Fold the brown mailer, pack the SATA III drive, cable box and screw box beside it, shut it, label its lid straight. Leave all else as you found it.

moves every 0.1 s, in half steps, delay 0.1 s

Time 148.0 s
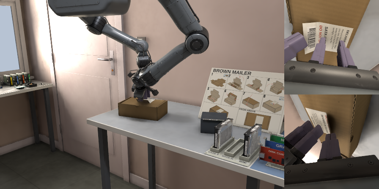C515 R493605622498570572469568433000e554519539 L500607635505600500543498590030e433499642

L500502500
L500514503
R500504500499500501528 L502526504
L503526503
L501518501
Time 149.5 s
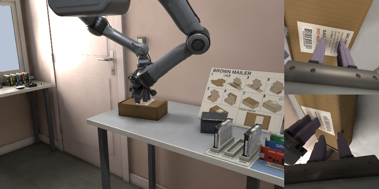C515 R490603612498570571469567433028e556519534 L501611636505600501543497590030e434501640

R532482455e530480471 L496464490
R539482460e533476468 L491464480
R543482464e533472468 L484478465
R544484465e533470468 L479498458
R544484465e532470467 L485524469500500500500
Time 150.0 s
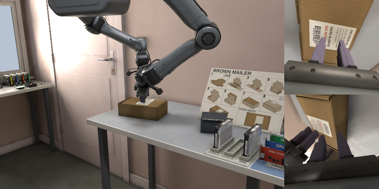C515 R498598601498570571469567433028e564514527 L498604631506600500543497590030e430499643

R544484465e530468465 L494542489
R544484465e529466467 L500540497
R544484465 L500528500
R543484466 L500512500
R544484465
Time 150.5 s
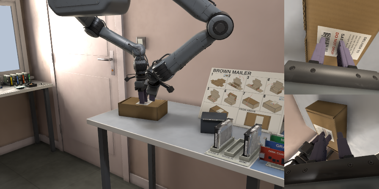C515 R512593590498570571468567433028e574502515 L496611627506600500543497590030e430503640

R543482464
R540484467
R525492480
hold
hold
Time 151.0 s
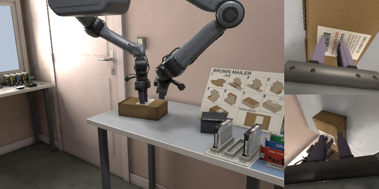C515 R521589582498570571469567433028e578494507 L496611627506600501543497590030e430503640

hold
hold
R500500500500500500540 L494472500
R500498500500500500540 L487436505497498497540
R499498501500500500540 L465432519496494496540
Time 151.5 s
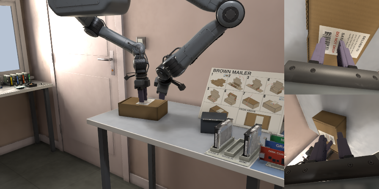C515 R521589582498570571469567433028e578495507 L495604627506600500543497590030e427500644

R500500500500500500540 L437454531496490496540
R499502499500500500540 L423474537493488496540e409478540
R499502499500500500540 L422482539493490496540e407478533
R501500501500500500532 L420486537496490496540e406480523
R500500500 L419488536494490494535e404480516
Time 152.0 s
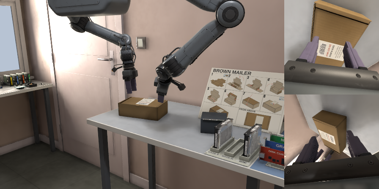C515 R521589582498570571469567433068e578495507 L478596636510599496535500594066e408496653

L420488537494490494500e405478512
L422488539496490496500e408476506
L420486537496490496500e409474499
L420486537494490494500e412472494
L420488537494488494500e418470491
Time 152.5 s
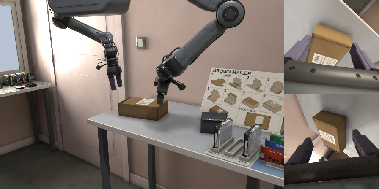C515 R521589582498570571469567433094e578494507 L455593647516599493525503597094e381489655

L427488536496490496500
L457492522497494497500
L486498506
hold
hold
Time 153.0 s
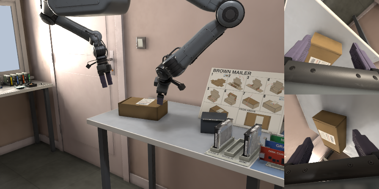C515 R521589582498570571469567433094e578494508 L443591653519598491519505598094e366483653

hold
hold
hold
hold
hold
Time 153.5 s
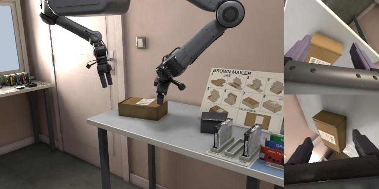C515 R521589582498570571469567433094e578494508 L443591652519598491519505598094e366484653

hold
hold
hold
hold
hold
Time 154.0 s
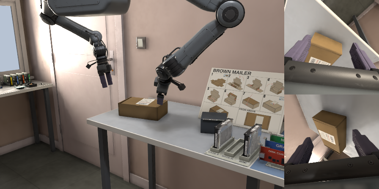C515 R521589582498570571469567433094e578494508 L443591652519598491519505598094e366484653

done
